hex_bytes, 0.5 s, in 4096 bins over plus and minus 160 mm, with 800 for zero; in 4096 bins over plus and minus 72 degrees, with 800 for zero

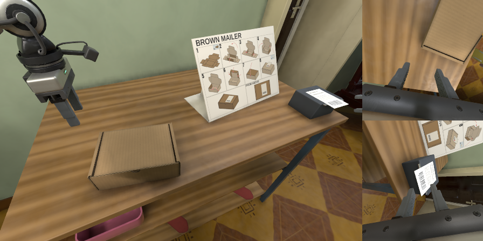R 588 300 415, -29 52 80, -17 -85 49, 34. L -269 251 306, 0 100 0, 34 0 -94, 56. Base. Head 0 42. Camera 412, 0 67 74, 100 0 0

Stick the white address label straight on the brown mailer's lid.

7E87DC8937F38007FCB028008008008008008007E1800800800800800
